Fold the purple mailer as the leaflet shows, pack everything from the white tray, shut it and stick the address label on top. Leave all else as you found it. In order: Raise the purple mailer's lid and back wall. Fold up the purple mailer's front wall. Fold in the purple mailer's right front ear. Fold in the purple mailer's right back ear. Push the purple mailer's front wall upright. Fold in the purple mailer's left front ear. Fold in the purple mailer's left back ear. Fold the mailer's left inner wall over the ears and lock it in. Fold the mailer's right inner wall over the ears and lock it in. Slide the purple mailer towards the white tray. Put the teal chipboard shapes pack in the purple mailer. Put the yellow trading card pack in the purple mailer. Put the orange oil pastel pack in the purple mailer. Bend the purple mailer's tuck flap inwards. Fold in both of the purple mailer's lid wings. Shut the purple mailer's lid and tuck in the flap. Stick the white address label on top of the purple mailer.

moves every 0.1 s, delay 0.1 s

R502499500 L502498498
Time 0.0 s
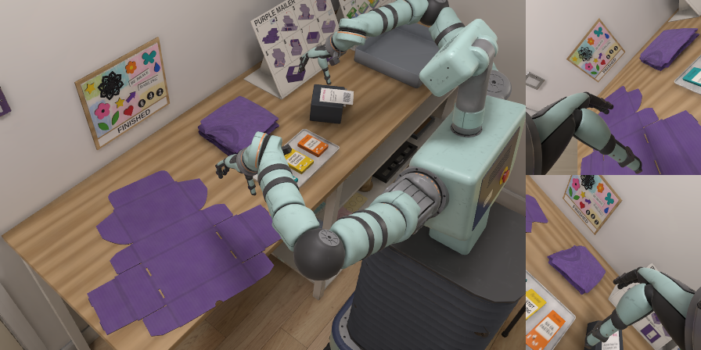C547 R547727563500600500422500563080t513490603i518589604m503590605e631685586 L493736462500600500578500437081t513510603i518411604m503411605e534689377

B500502500
B499508500
B499516499
B499524499
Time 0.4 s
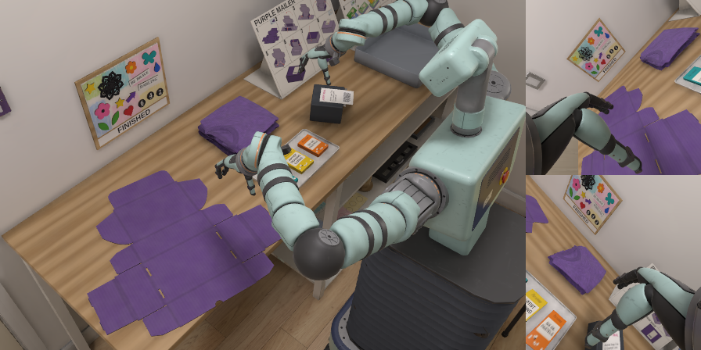C547 R546727561500600500422500563080t513490603i518589604m503590605e629685583 L492735461500600500578500437081t513510603i518411604m503411605e532688374

B498532499
B497539499
B497546498
B496551498
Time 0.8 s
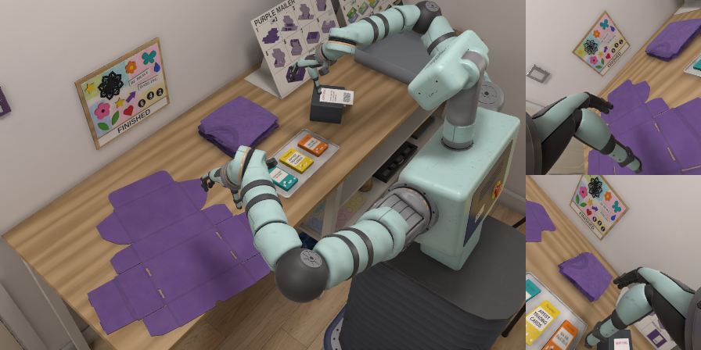C547 R536727547500600500422500563080t513490603i518589604m503590605e620685569 L482735447500600500578500437081t513510603i518411604m503411605e522688361

B496556498
B496561498
R500498499 B496565498
B496567498
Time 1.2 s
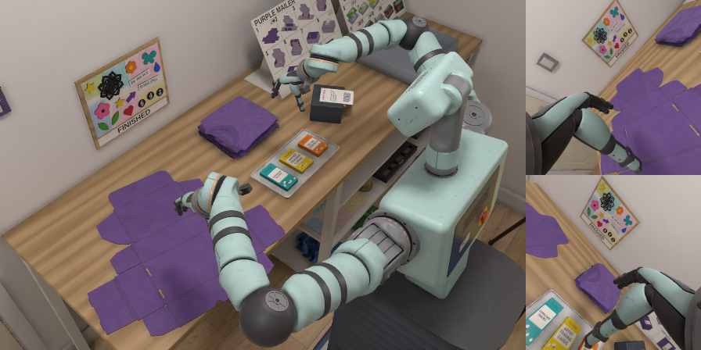C547 R521727526500600500423500564080t513490603i518589604m503590605e605685547 L466735426500600500577500436081t513510603i518411604m503411605e507688339

B496569498
B495570497
B495570497
B495568498
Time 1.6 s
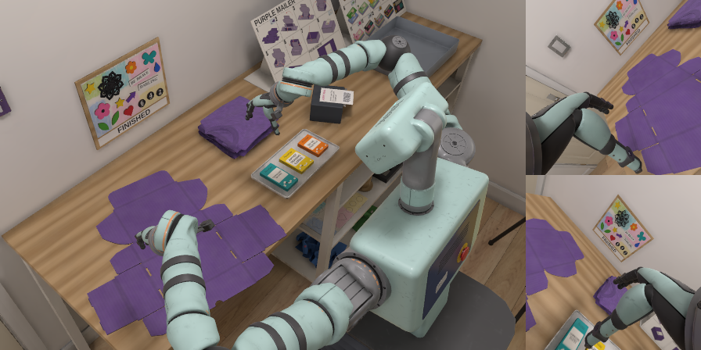C547 R504727501500600500423500564080t513490603i518589604m503590605e588685522 L448736402500600500577500436081t513510603i518411604m503411605e488688315

B496566498
B496564498
B496560498
B496554498
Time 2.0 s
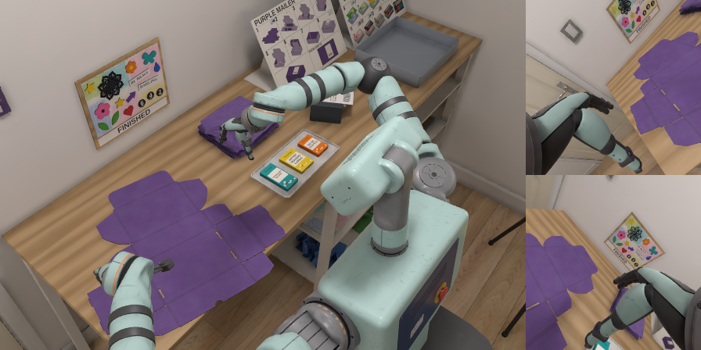C547 R487727478500600500424500565080t513490603i518589604m503590605e572685500 L431736379500600500576500435081t513510603i518411604m503411605e471688293

B497549498
B497543498
B497536499
B498529499
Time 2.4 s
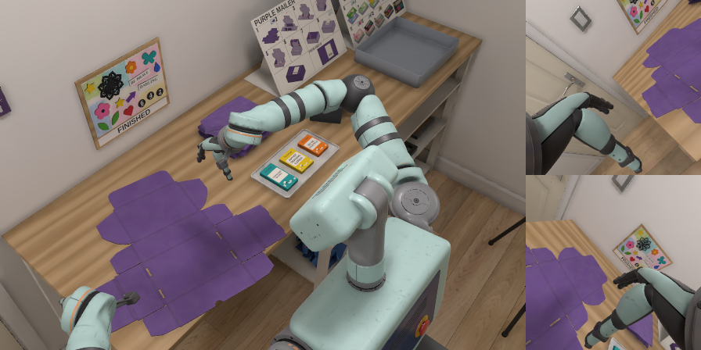C547 R477727463500600500424500565080t513490603i518589604m503590605e562685484 L420736364500600500576500435081t513510603i518411604m503411605e459688278

B499522499
B499514500
hold
hold
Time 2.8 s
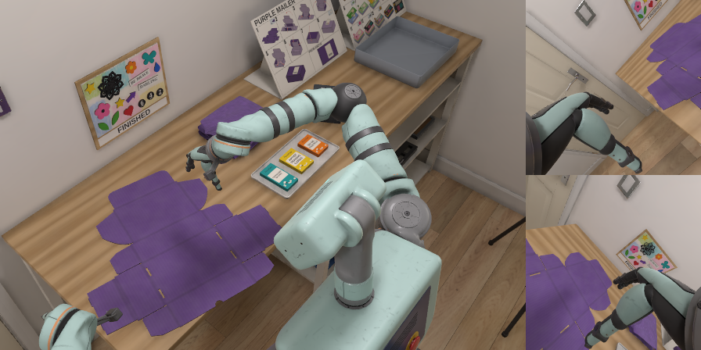C547 R472727458501600500424500565080t513490603i518589604m503590605e558685479 L415736359500600500576500435081t513510603i518411604m503411605e455688273

hold
hold
hold
hold
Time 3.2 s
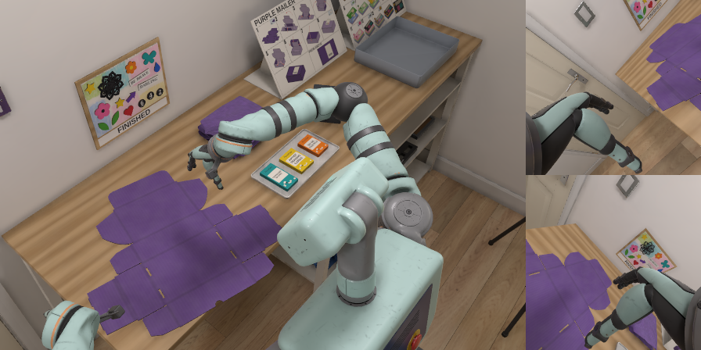C547 R473727459500600500424500565080t513490603i518589604m503590605e557685479 L416735360500600500576500435081t513510603i518411604m503411605e455688273

hold
hold
hold
hold
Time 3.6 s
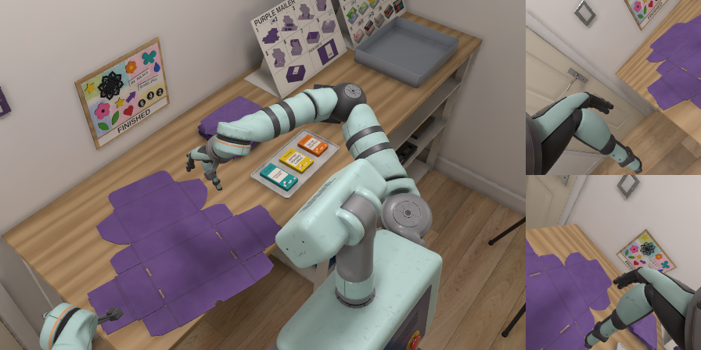C547 R473727458500600500424500565080t513490603i518589604m503590605e557685479 L416736360500600500576500435081t513510603i518411604m503411605e455688273

R502492499e501489496 L502492498e498503498
R502483498e504474492 L502483497e496503497
R503475498501500501500e505467490 L503476496501500501500e495499497
R503474499e504467490 L503475497e494497498
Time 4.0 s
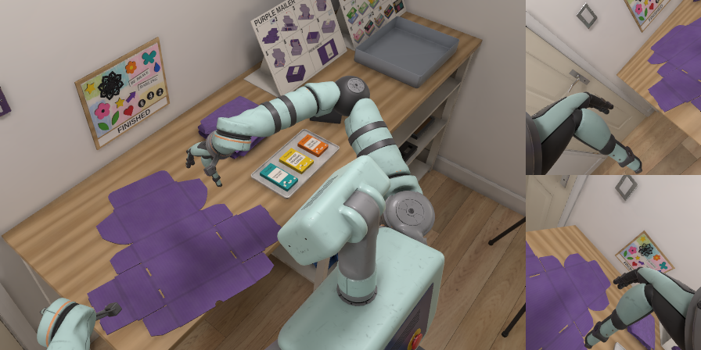C547 R473720458500600501424499565080t513490603i518589604m503590605e559675476 L416729360500600501576501435081t513510603i518411604m503411605e454687272

R502479500e502469490 L503478498500500500500e493497501
R500487502499500500500e500475492 L501486500e493496503
R499496503499500499500e499486495 L499495502499500500500e495498503
hold
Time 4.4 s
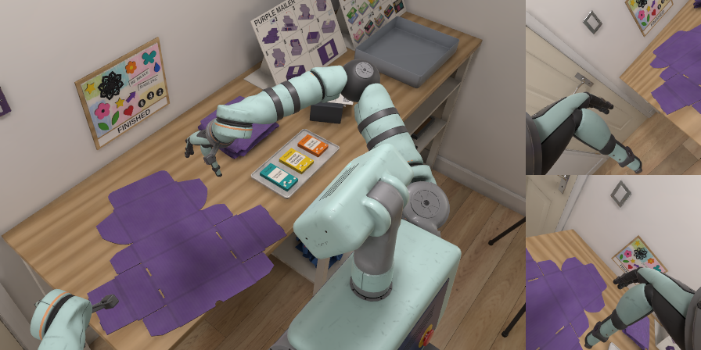C547 R473714458500600500424500565080t513490603i518589604m503590605e560664472 L416723359500600500576500435081t513510603i518411604m503411605e453684272

L501500501
L502497500500500500500
hold
R503499500 L502499500
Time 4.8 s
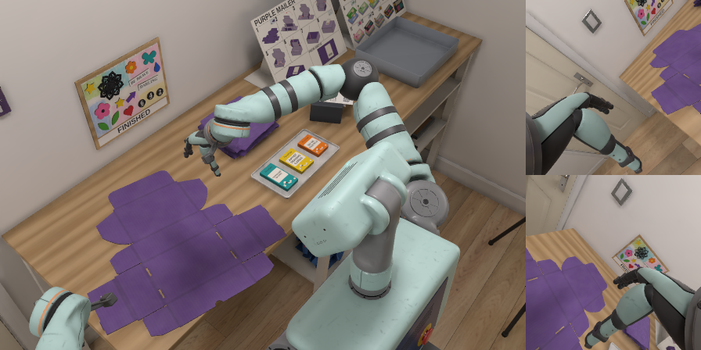C547 R473715458501600500424500565080t513490603i518589604m503590605e560664472 L416724360500600500576500435081t513510603i518411604m503411605e453684272

R509513505499500499500 L500511514499503500500
R515530512499500497500 L498525530497505499500
R516538516499500496500 L498532540496506499500
R517539516498500496500 L498532542496507499500
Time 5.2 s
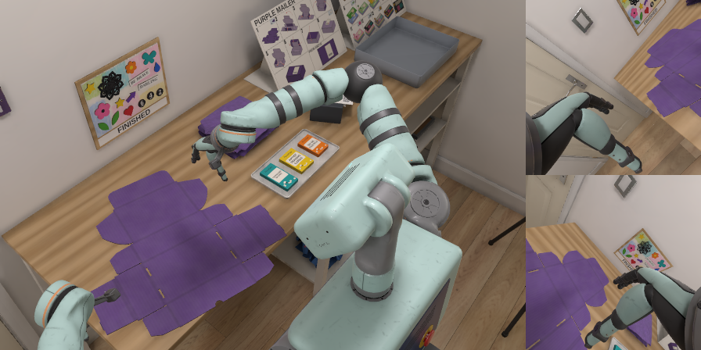C547 R478726462504600499424504565080t513490603i518589604m503590605e563669476 L415733370502600496572496430081t513510603i518411604m503411605e443699283

R519538515498500497500 L499532541496507500500
R520537513499500497500 L500532539496507500500
R520537513499500496500 L500531538496507500500
R518538513499500496500 L498532538497507500500
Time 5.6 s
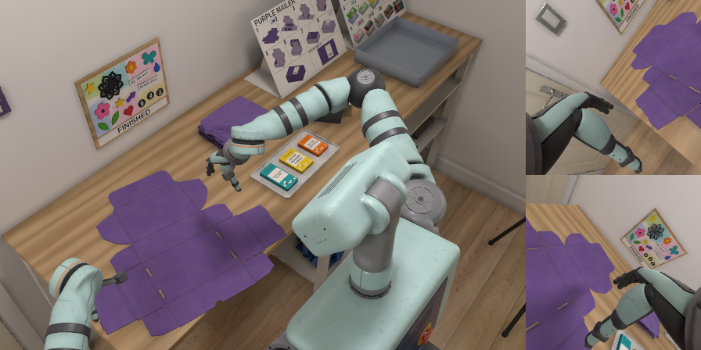C547 R486743469510599497424510565080t513490603i518589604m503590605e568677480 L414748388503599489564490423081t513510603i518411604m503410605e437713302

R518539514499501496500 L497533539497507499500
R517538514499501496500 L498533539496507499500
R518538514498500496500 L498533539497507500500
R518538514498500497500 L498532539497507500500
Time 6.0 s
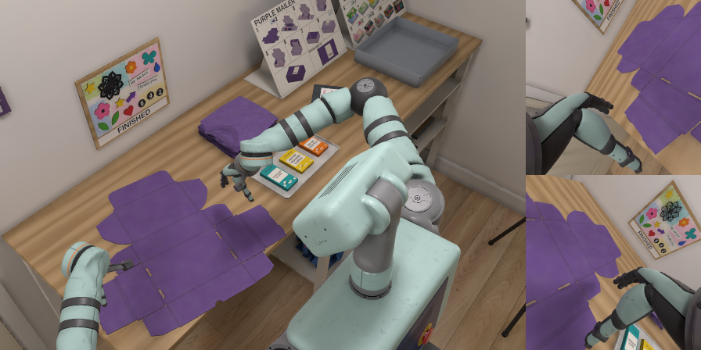C547 R493761475516599494426516565080t513490603i518589604m503590605e571686482 L412764405503598483555484418081t513510603i518411604m503410605e437723321

R518538514499500497500 L497532538497507500500
R517536513499500496500 L497531536497506500500
R511522508 L499520523498504500500
hold
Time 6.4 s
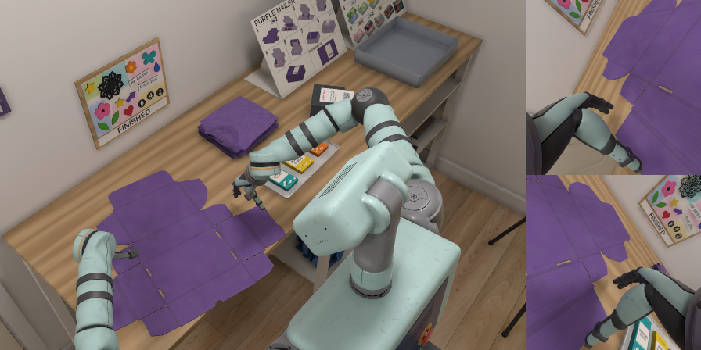C547 R500776481521597492427521565080t513490603i518589604m503590605e573693483 L411776420503597477547478414081t513510603i518411604m503410605e442727339

R501498498
L500498497
hold
hold
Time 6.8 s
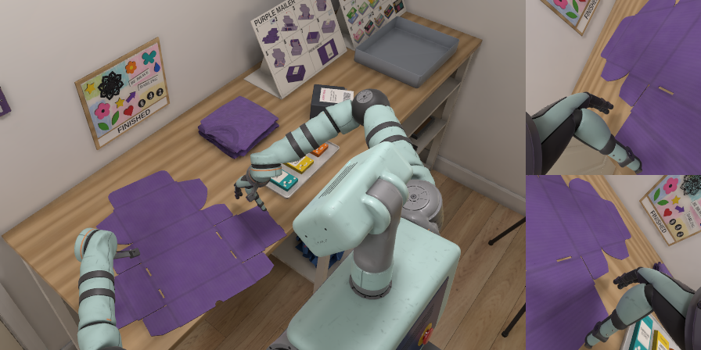C547 R500776481521598493427520565080t513490603i518589604m503590605e573693484 L411776420502597477547479414081t513510603i518411604m503411605e442728339

L500498500
R501497499 L500497499
R501497499
hold
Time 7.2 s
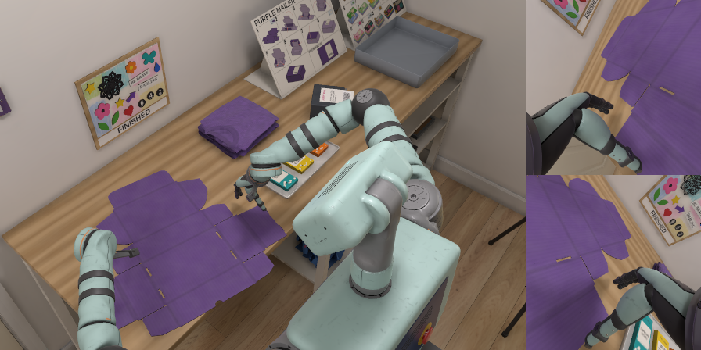C547 R500776481521598493427520565080t513490603i518589604m503590605e573693484 L411776420502597477547479414081t513510603i518411604m503411605e442727339

hold
hold
Le503505503
Le508514505
Le512520507
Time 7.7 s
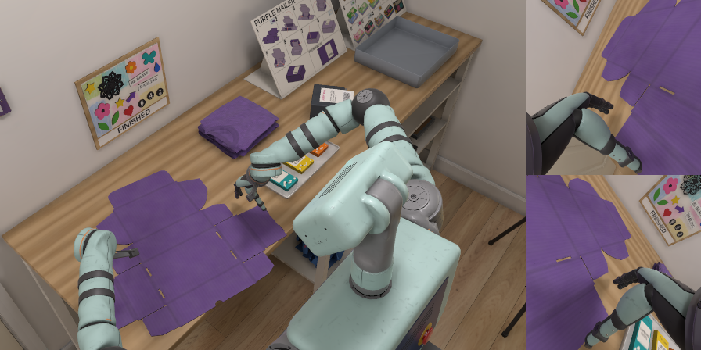C547 R500776481521598493427521565080t513490603i518589604m503590605e573693484 L411776420502597478547479414081t513510603i518411604m503410605e443730339

L501498499e514521509
Le516520511
Le514515510
hold
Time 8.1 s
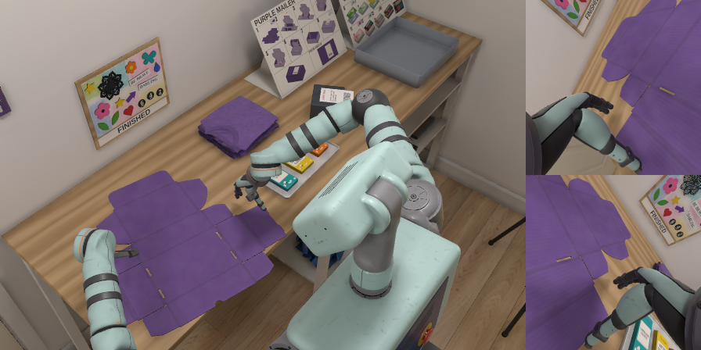C547 R500776481521598493427520565080t513490603i518589604m503590605e573693483 L411776420503597478547479414081t513510603i518411604m503410605e449739343

hold
hold
hold
Re506515502
Re510529502
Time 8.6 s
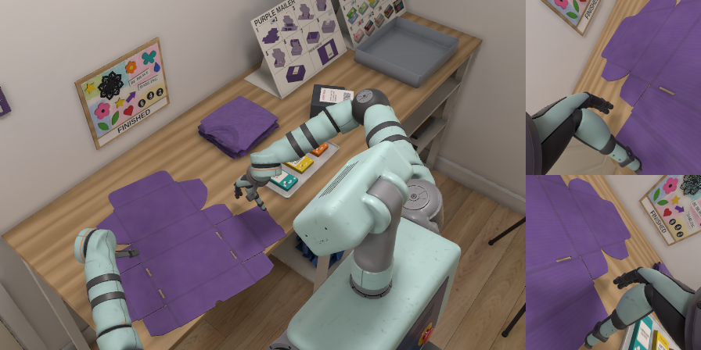C547 R500776481521598493427520565080t513490603i518589604m503590605e574695484 L411776420502597478547479414081t513510603i518411604m503411605e449739343

R501499499e512535501
Re511535499 L501498499
Re509536497
Re508536495
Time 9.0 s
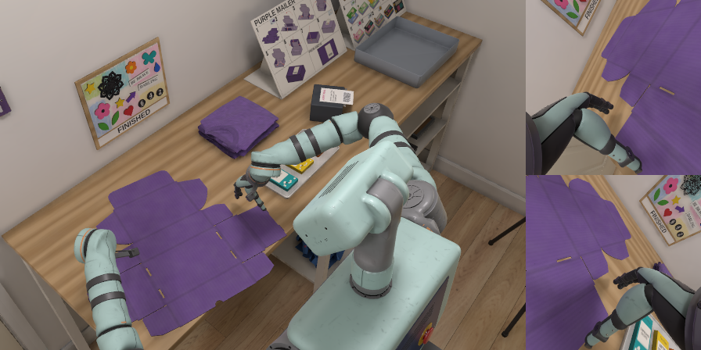C547 R500776481521598493427521565080t513490603i518589604m503590605e579710484 L411776420502597477547479414081t513510603i518411604m503410605e449739343

Re506537493
Re504538491
Re502536489
Re500523492
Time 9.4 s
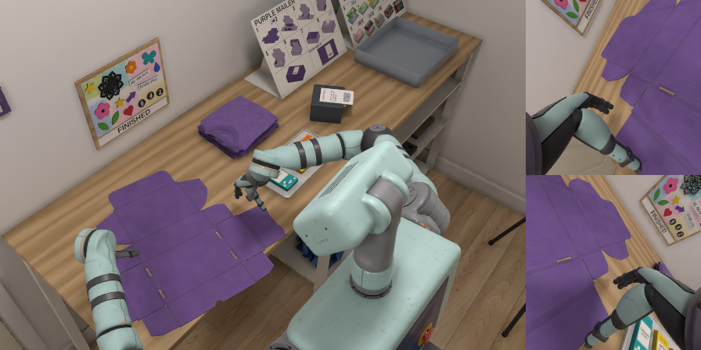C547 R500776481521597492427521565080t513490603i518589604m503590605e582726480 L411776420502597477547479414081t513510603i518411604m503411605e449739343

hold
hold
hold
R499498498499500501500
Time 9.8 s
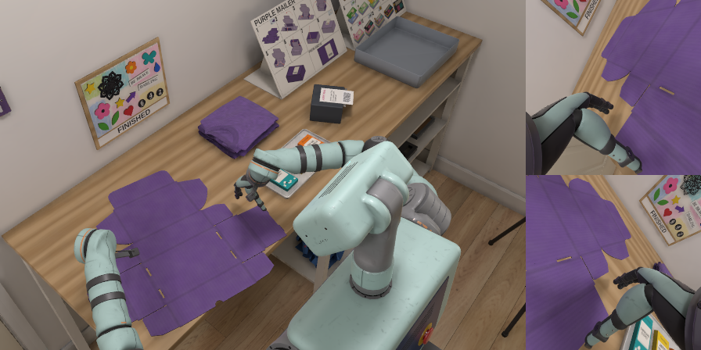C547 R500776481521598493427521565080t513490603i518589604m503590605e582728479 L411776420502597477547479414081t513510603i518411604m503410605e449739343

R496498493496501503500
R491498486491503507500e498502499
R485496478485506511500e499500500
R479493469478509515500e498501499
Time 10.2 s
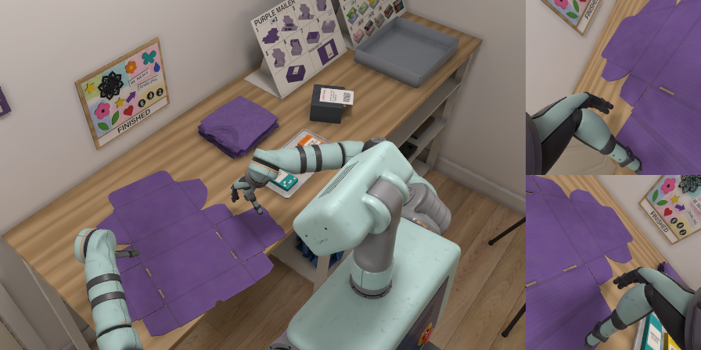C547 R495776475511597479428522565080t513490603i518589604m503590605e582728479 L411776420502597477547479414081t513510603i518411604m503410605e449739343

R474487462470512518500e499503498
R470478457462516520500e499504498
R468468456455520520500e499504499
R467456459448523519500e499505498
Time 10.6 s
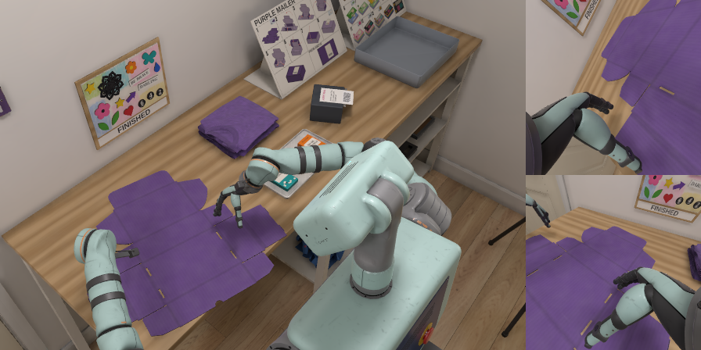C547 R481766455475570433435540565080t513490603i518589604m503590605e582729479 L411776420502597477547479414081t513510603i518411604m503410605e449739343

R468444467440525517500e499505498
R471435480434527515500e500505498
R475432497430528512500e500506498
R480434514426527509500e500506497
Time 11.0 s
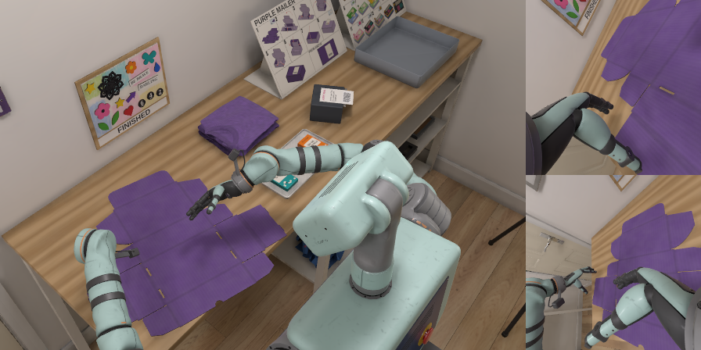C547 R467737446437484424444577531080t513490603i518589604m503590605e582731478 L411776420502597477547479414081t513510603i518411604m503410605e449739343

R485443530425525506500e499506497
R490456541427523505500e499507497
R496471547431521505500e499508496
R500484548436519504500e499507496
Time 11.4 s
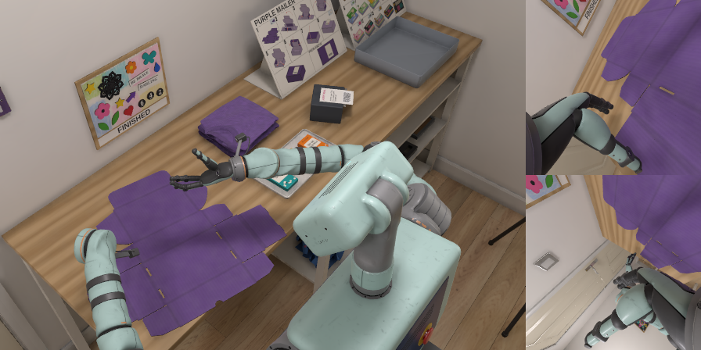C547 R461716465425434501438570465080t513490603i518589604m503590605e582732478 L411776420502597477547479414081t513510603i518411604m503411605e449739343

R503495544442516504500e498506497
R505504537451514503500e498505498
R506507530460512503500e498504498
R505507522470510502500e498502498
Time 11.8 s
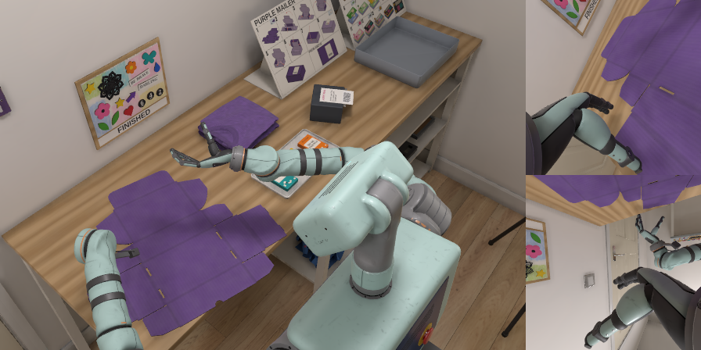C547 R463718484434455561425529440080t513490603i518589604m503590605e582734477 L411776420502597477547479414081t513510603i518411604m503410605e449739343

R504506513481507502500e498502499
R503503505491503501500e498502499
R501500500497501500500
hold
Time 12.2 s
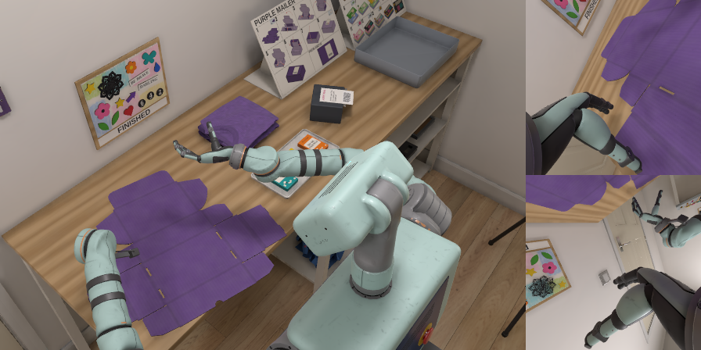C547 R464720489439467572421517441080t513490603i518589604m503590605e582734477 L411776420502597477547479414081t513510603i518411604m503410605e449739343

hold
R501498499
hold
hold
R501498498
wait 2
R501498499
R502499501497501500500
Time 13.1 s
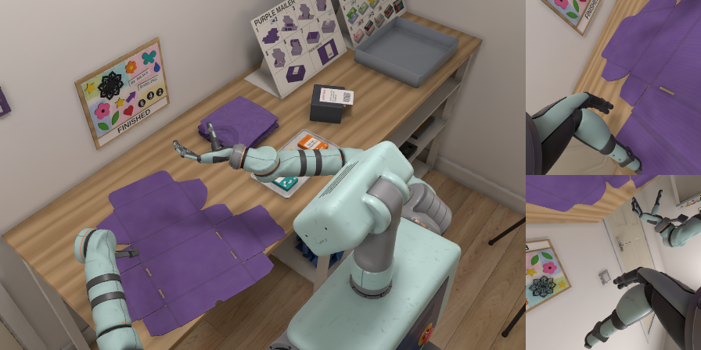C547 R464720488439467572421517441080t513490603i518589604m503590605e582734477 L411776420502597477547479414081t513510603i518411604m503410605e449739343

R503503507489503501500
R506510514478507502500e498502499
R509519519467512502500e498502499
R513528521457516503500e498503498
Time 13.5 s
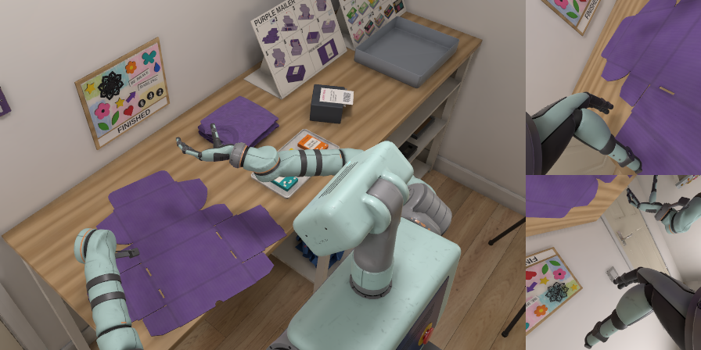C547 R467726495448491585415497447080t513490603i518589604m503590605e582735476 L411776420502597477547479414081t513510603i518411604m503410605e449739343

R517539519450520503500e498505497
R522547513445523502500e498505497
R527553504443527500500e498505498
R530554493444529498500e497505497
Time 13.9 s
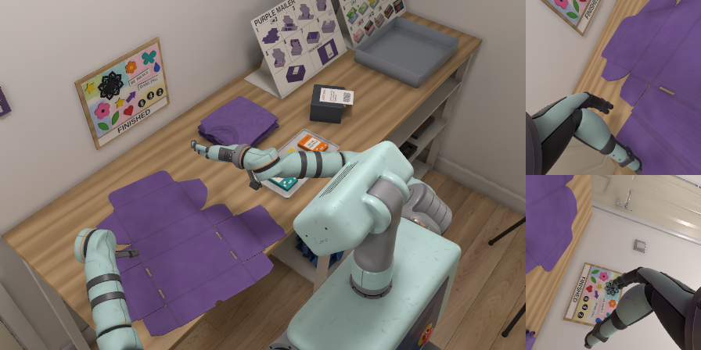C547 R477749501477560577405469496080t513490603i518589604m503590605e582737475 L411776420502597477547479414081t513510603i518411604m503410605e449739343

R532550482449530495500e497505497
R532543475454529493500e497504497
R531534471461526491500e497504498
R528524472469522490500e497503498
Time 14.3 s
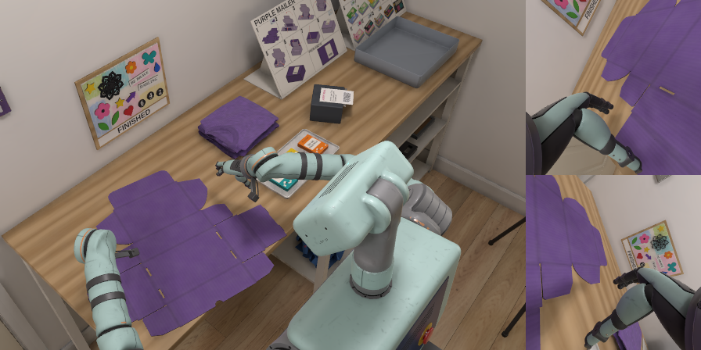C547 R492770490507597522414495551080t513490603i518589604m503590605e582739474 L411776420502597477547479414081t513510603i518411604m503410605e449739343

R523516476476517490500
R517509481483512492500
R510504488491507495500
R504500495496503498500
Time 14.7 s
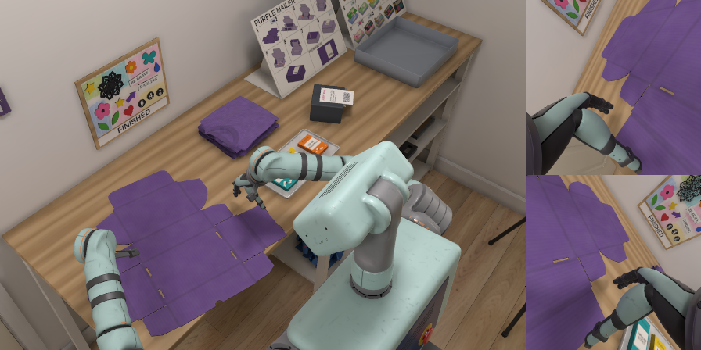C547 R500776481520598494426519564080t513490603i518589604m503590605e582740473 L411776420502597477547479414081t513510603i518411604m503411605e449739343

hold
hold
R500513498501500499500 L501513498
R500526496 L502527497
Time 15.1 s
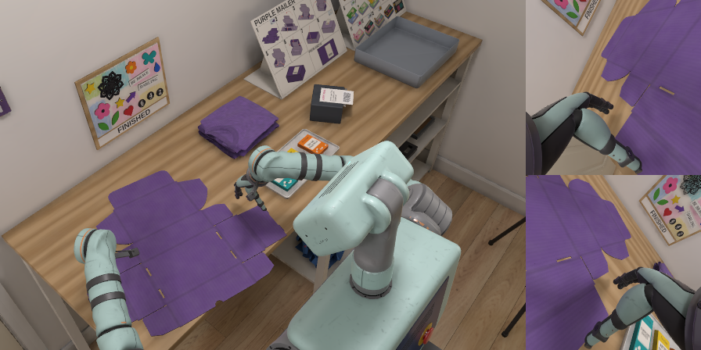C547 R500779480521597492427521565080t513490603i518589604m503590605e582741473 L411778420502597477547479414081t513510603i518411604m503410605e450740343

R500527496501499500500 L502528497
R500523496 L503522497
R501515494500500500500 L504514496
R503507492 L507507493
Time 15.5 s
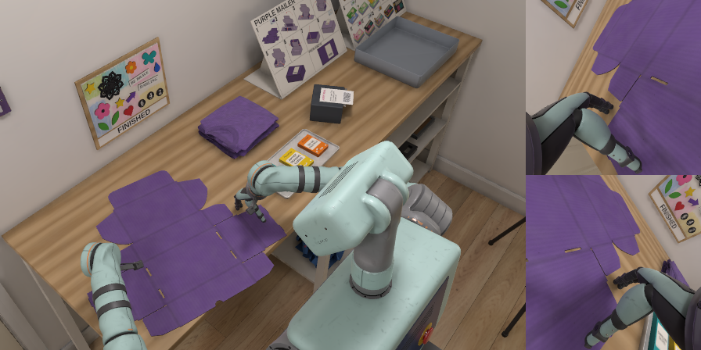C547 R500789479522597493427521565080t513490603i518589604m503590605e582745470 L412789419502597477547479414081t513510603i518411604m503410605e452744342

R505502493500498500500 L512502486501498500500
R506500493500496500500 L517500479500496500500
R507500493500496500500 L520500476499496500500
R507499494500496499500m501497501 L520500476499496499500m500502501
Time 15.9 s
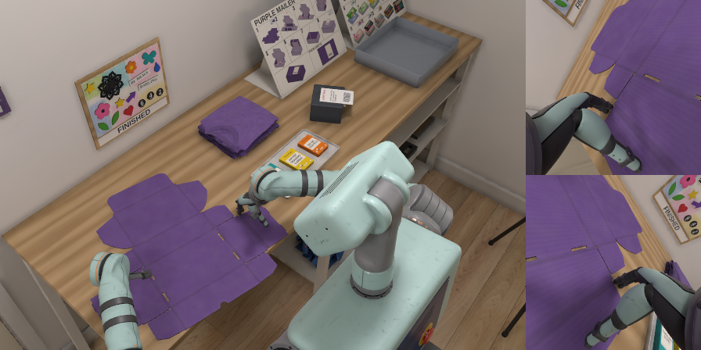C547 R502790476521598495424520562080t513490603i518589604m503592605e585746469 L418790411502598478551480416081t513510603i518410604m503409605e454749332

R506499494499495499500 L520500477499496499500
R506499493499495500500m501497501 L520500477499496499500
R506500493499496500500m501496501 L520500477499496499500m501503501
R506500493500496499500 L520500476499495499500
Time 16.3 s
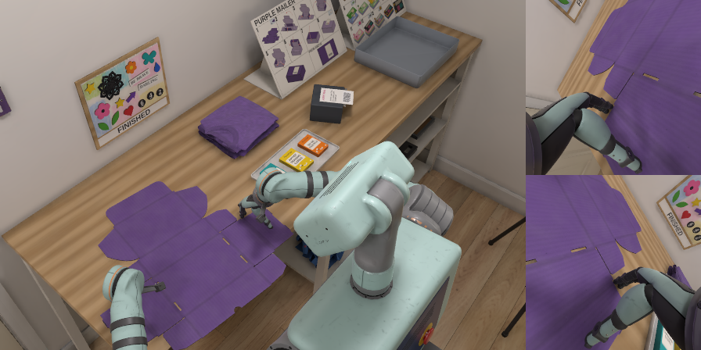C547 R504790474522598496420520556080t513490603i518589604m503591605e588746469 L427789402504598479556481419081t513510603i518410604m503409605e456754322

R506500493500496499500 L521500477499495499500m501504501
R506500493499496499500 L521500478499496499500i500501500
R505499494499496499500 L517500482499497499500m500503500
R504500496 L512500486499498499500
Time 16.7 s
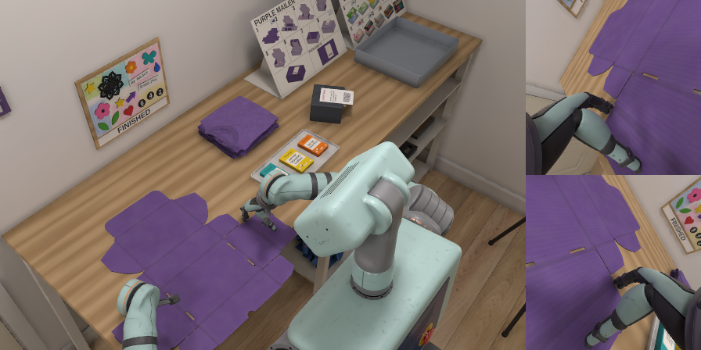C547 R506790471522597498417520551080t513490603i518589604m504589605e590746470 L435789393505598480561481423081t513510603i518411604m504411606e460758313

R503500497499499500500 L509500490499498499500
R502500497499499500500 L507500492
L505500495499499499500
R501500498500499499500
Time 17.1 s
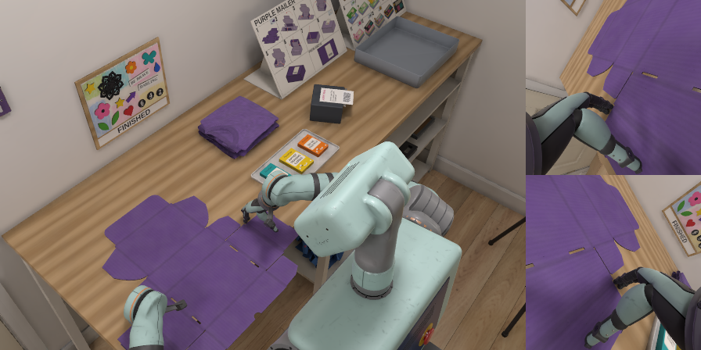C547 R507790471522598498416520550080t513490603i518589604m503590605e591746469 L438790390506598479562480424081t513510603i518411604m503411605e462758310

L501500498
Lm500501501
R501499500498501500500t500502501i500497501m500495501 L501499499499501500500
R498494503493504502500t500508501i500492501m500491500 L502496500500506501500
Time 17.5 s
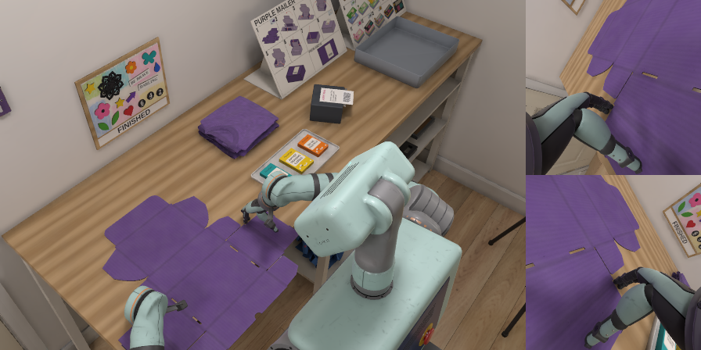C547 R507790470522598497416520550080t513490603i518589604m503589605e591746469 L438789390505598479562480424081t513510603i518411604m503410605e461758310

R496490507489508504500t500512501i500489501m500488500 L504492501502512502500
R495487510487510505500t500512501i500487500m500489500 L505489502503514503500m501500500
R494486510486511506500i500490500m500490500 L505488502503514503500m500499499
R494486510486511506500t500506499i500495500m500495500 L505488502503514503500
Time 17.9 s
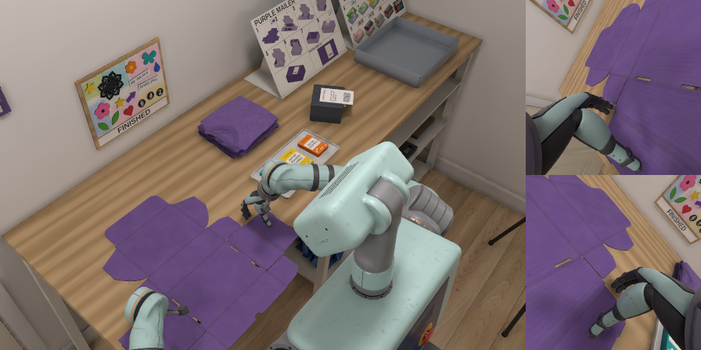C547 R504785474513596476422525557059t513503606i518575605m503575605e591744471 L440786391498598482547485413081t513510603i518411604m504411606e460757307

R494487509487510506500t500503498i500497500m500496500 L506489502503514503500
R494488509487510507500t500498500i500496500m500498500 L511493502502514503500
R494490508487510506500t500515500i500487499m500492499 L517497502502514503500
R494494507487510506500t500504500i500497500m500499500 L521499503503514503500e506505496
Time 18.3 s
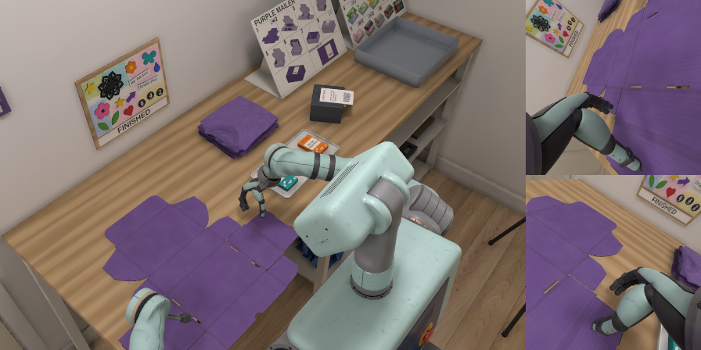C547 R501780477499590456429531563051t513506605i518569605m503571605e591743471 L444783393489599487527490404081t513510603i518411604m503411605e459756305

R493498506487510506500t501519497i500491499m500495499 L523500503503514503500e507506496
R492500506487511506500t500495499i500507500m500503500 L524501503503514503500e506505496
R492501506487511506500m500503500 L524500503503514503500e505504497
R492501505487510506500 L524501503503514502500
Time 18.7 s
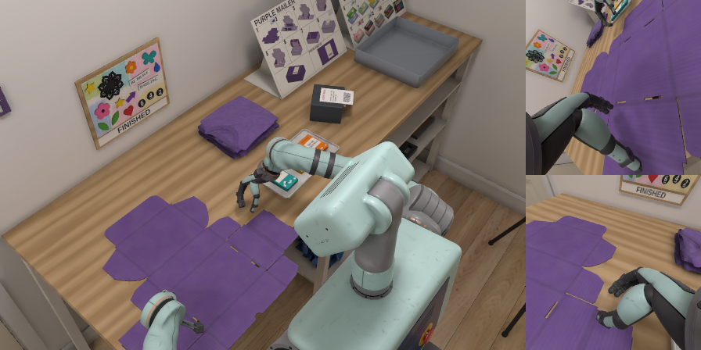C547 R496780480483578440436538567044t513512604i518568605m503570605e590745470 L454784395482598495506496400081t513510603i518411604m503411605e462758303

R492501504486510506500 L524501503503515502500
R492501505487511506500 L524501503503515503500
R492501505487511506500 L524501502503514503500
R492501505487510506500 L524501502503514503500
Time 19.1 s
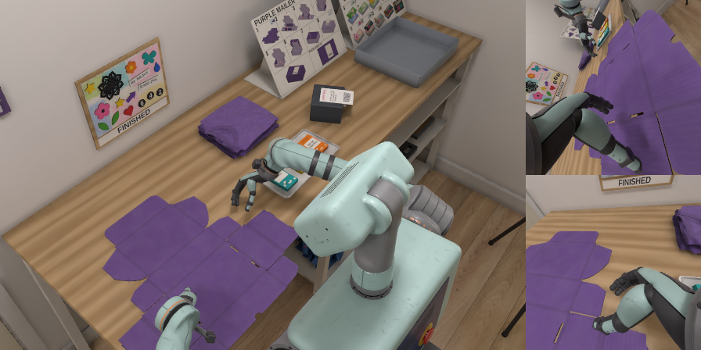C547 R492781482467562429443547568051t513508604i518571605m503572605e589748468 L464785397478597503484500401081t513510603i518411604m503411605e464759302

R492501504487510506500 L524501503503514503500
R492501504487510506500 L523501503503514503500
R492501504487510506500 L523501503502514503500
R492501504487511506500 L523501503502514502500
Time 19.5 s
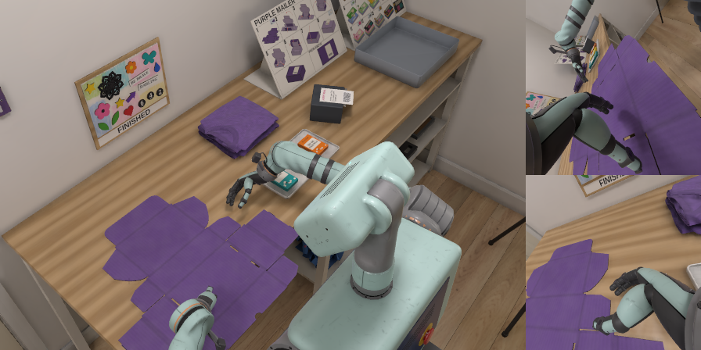C547 R488781484451543424449556565051t513507604i518571605m503572605e586751465 L474786399474596512463502407081t513510603i518411604m503411605e465760302

R492502504487511506500e493511489 L523501503503514502500
R492501504487511506500 L524501502503514503500
R492501503487510506500 L524501502503514503500
R492501503487510506500 L523501503503514503500
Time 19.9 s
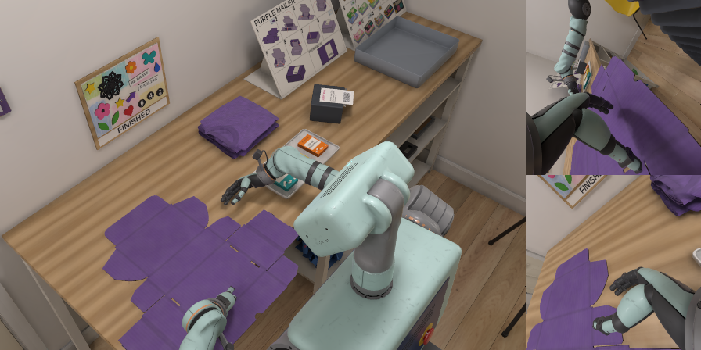C547 R483782486436522427453565560051t513507604i518571605m503572605e584756461 L485787400474594522444504417081t513510603i518411604m503411605e465760304

R492501503488510505500 L521502503503513503500
R495500501492506503500 L513506501502509501500
L505510499500503500500e506504499
L501512499
